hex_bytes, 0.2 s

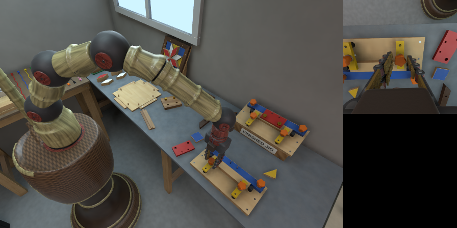R 178 736 430, 1 100 1, -69 0 72, 39. Base. Camera 820, -1 71 70, 100 1 0

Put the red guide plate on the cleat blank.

7F680478280B806800B47800800800
